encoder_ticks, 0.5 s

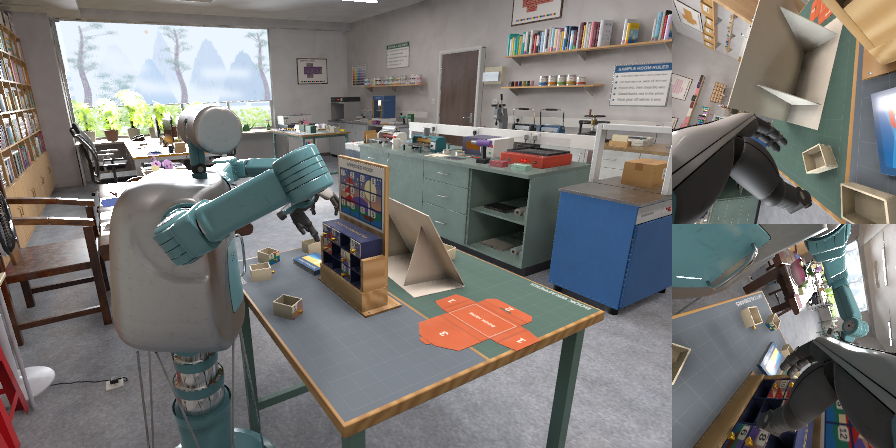R joints 129 23 -105 124 95 -32 -13, 359 59 229, 40 15 -91, -35 94 0, 68, tips 15 5 125, 21 88 125, 4 88 126. L joints 84 94 -72 124 61 -64 18, 451 461 177, 8 37 -93, -98 22 0, 72, tips 15 -3 124, 21 -90 125, 4 -90 125. Torso joints 284. Base. Camera 279 -1113 628, 13 94 -30, 99 -14 -3
3511,2312,856,3464,3128,1687,1900,68,15,5,125,21,88,125,4,88,126,3001,3114,1234,3460,2742,1323,2247,72,15,-3,124,21,-90,125,4,-90,125,284,0,0,2048

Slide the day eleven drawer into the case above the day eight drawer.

3510,2312,854,3464,3126,1688,1901,68,15,4,125,21,88,125,4,88,126,3015,2975,1198,3420,2576,1014,2643,72,15,-3,124,21,-90,125,4,-90,125,284,0,0,2048
